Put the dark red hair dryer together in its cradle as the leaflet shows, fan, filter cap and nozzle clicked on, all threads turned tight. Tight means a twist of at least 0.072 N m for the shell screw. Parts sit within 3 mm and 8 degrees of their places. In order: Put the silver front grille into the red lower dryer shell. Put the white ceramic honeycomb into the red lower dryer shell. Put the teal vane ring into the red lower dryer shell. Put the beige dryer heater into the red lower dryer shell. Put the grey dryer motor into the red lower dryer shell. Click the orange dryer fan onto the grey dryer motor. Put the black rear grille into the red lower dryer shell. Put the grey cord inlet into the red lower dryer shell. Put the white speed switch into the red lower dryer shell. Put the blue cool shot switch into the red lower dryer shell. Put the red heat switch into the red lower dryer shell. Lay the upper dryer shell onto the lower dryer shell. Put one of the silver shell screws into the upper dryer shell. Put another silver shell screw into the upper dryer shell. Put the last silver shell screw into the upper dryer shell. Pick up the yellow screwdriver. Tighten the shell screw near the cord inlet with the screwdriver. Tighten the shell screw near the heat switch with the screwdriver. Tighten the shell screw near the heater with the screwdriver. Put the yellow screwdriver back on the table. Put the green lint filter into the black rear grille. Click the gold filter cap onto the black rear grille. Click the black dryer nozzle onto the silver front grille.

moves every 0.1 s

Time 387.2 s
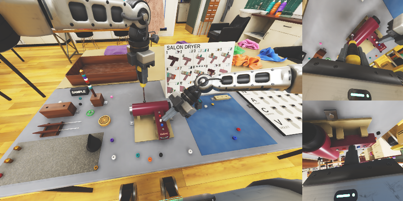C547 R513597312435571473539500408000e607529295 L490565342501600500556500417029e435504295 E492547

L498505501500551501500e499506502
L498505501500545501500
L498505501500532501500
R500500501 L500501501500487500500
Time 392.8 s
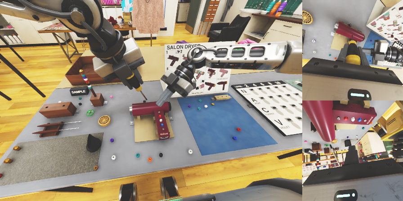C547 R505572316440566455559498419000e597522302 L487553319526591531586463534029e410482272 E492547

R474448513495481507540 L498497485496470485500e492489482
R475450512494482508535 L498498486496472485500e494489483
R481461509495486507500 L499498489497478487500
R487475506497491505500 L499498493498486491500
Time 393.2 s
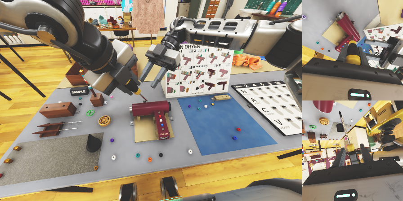C547 R495552321449557436578499437044e579519311 L486552313531587539557450565029e407478265 E492547

R495489503498496503500 L500499497498493496500
R499497502
R500500501500500500500
hold
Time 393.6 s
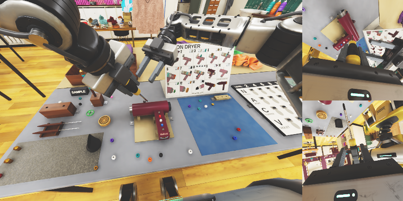C547 R493549322450554433580500440044e576519312 L486552312532586539551449569029e407478264 E492547

R499501499
R497505496
R493509492
R489512487
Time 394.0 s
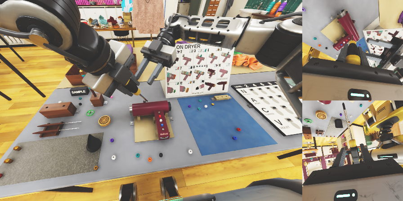C547 R492551320450554433580500440044e576519312 L486552312532586539551449569029e407478264 E492547

R487514483499500499500
R488513484
R490510487500500500500
R493507491
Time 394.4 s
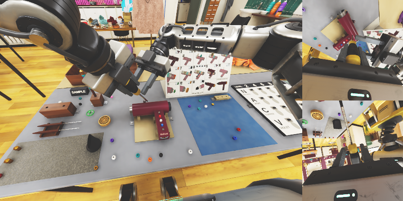C547 R487556314450554432580499440044e575521313 L486552312532586539551449569029e407478264 E492547

R496505494
hold
hold
hold
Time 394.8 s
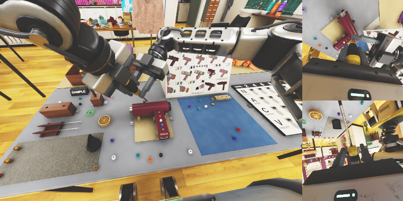C547 R486557312450554432580499440044e575522313 L486552312532586539551449569029e407478264 E492547

R500500500500500500460
R500500500500500500460
R500500500500500500461
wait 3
L500500499500500500521
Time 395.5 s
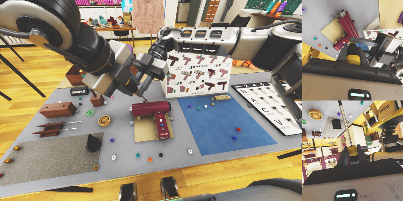C547 R486557312450554432580499440026e575522313 L486552312532586539551449569029e407478264 E492547

hold
hold
hold
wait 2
L499498499
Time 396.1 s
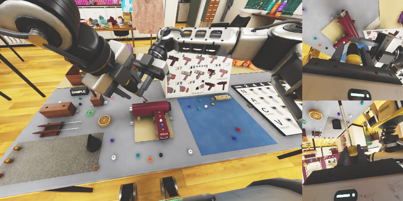C547 R486557312450554432580499440026e575522313 L486552312532586539551449569050e407478264 E492547

L497493497
L494485493
L491476489
L489470487
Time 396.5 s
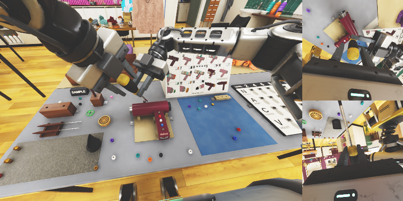C547 R486557312450554432580499440026e575522313 L483544308532586539551449569050e403478259 E492547

L488469486
R504502501503499500500 L490473488
R512507503508498499500 L493481491
R526514505515495498500 L497490495500500500500
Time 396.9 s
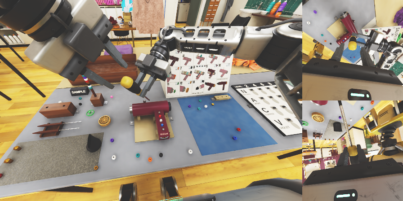C547 R489559313452560436581503442026e577521312 L479534304532586539551449569050e397478252 E492547

R540522507523490497500 L499496498
R549527510528487495500
R552531511530486494500
R551534511529485493500e528490483
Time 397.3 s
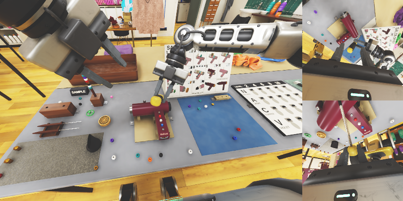C547 R510571317467585459591518463026e589517307 L479533304532586539551449569050e396478251 E492547

R550537511527484491500e526494483
R549541512525484490500
R548544511524484489500
R546545511522484489500
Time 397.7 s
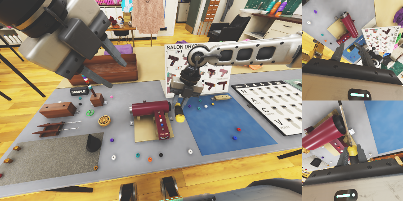C547 R530589322487598487599512492026e600517300 L479533304532586539551449569050e396478251 E492547

R544545510520485488500
R535542508515488490500
R520536505509493494500
R508528503504497497500e498509503
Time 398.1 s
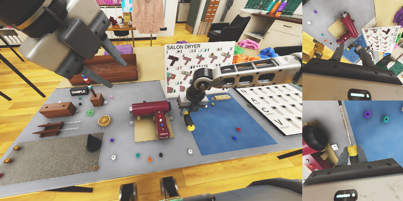C547 R542606325499600505600501508026e604522297 L479533304532586539551449569050e396478251 E492547

R502520501e496504504 Le501498498
R500512500
R500506500
R500503500
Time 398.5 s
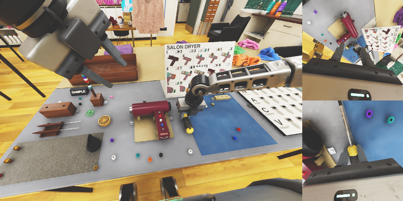C547 R543611325499600505600500508026e603524298 L479533304532586539551449569050e397478250 E492547

hold
hold
hold
R500500500500500500519
hold
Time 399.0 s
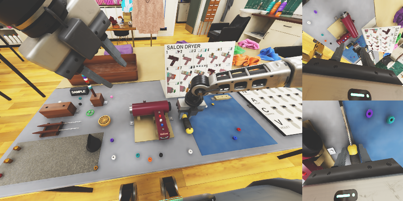C547 R543611325499600505600500508045e603524298 L479533304532586539551449569050e397478250 E492547

hold
hold
hold
hold
R500496500
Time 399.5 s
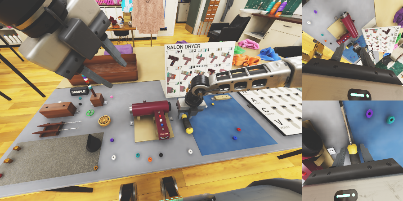C547 R543611325500600505600500508045e603524298 L479533304532586539551449569050e397478250 E492547

R500488500
R497477503502499501500
R492467507503496503500
R483462515507491506500
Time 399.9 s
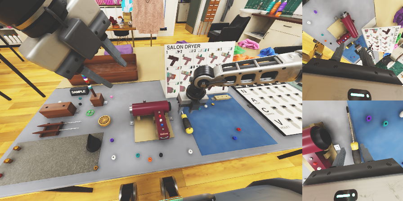C547 R540600327496600509599503513045e605521296 L479533304532586539551449569050e397478251 E492547

R471462526512485510500
R461466533516482511500e493491505
R455473533518482511500e485493511
R450482528517484509485e479495516
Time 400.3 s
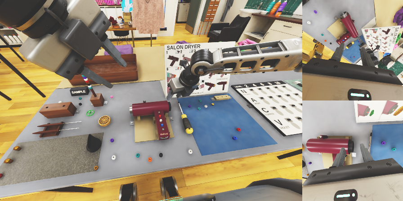C547 R523587340477593528592512539044e602517298 L479533304532586539551449569050e397478251 E492547

R446493522515486507500
R442503518514488506500
R440510514513490505500
R438513512512491505500e455515524
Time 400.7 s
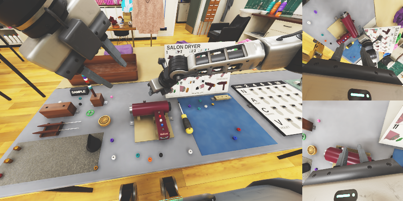C547 R499588347464584540582509556030e588520308 L479533304532586539551449569050e397478250 E492547

R438514512512491505500e452517521
R439514512512492504500e452520517
R440514511512493504500e452522513
R448511509510494503500
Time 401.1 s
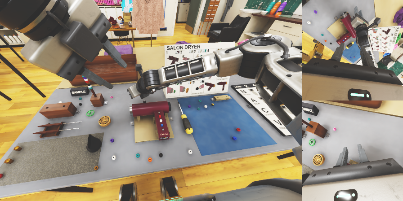C547 R473594352454574549575503566030e568528315 L479534304532586539551449569050e397478251 E492547

R463508507508495502500
R479505504505497502500
hold
R499501501
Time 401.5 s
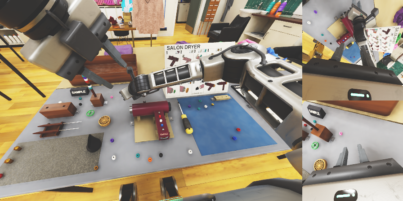C547 R465596353451570551572500569030e559532316 L479534304532586539551449569050e397478251 E492547

hold
R500501500
hold
B500500501
B500500510
B501500527
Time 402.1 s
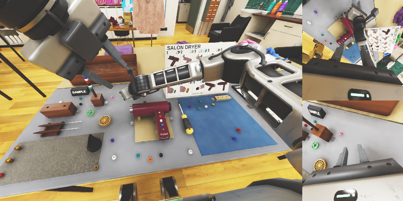C547 R465596353451570551572501569030e559532316 L479534304532586539551449569050e397478251 E492547

R499500499 L499500500 B502500546
B503500558
B503500561
R499500500 B502500557
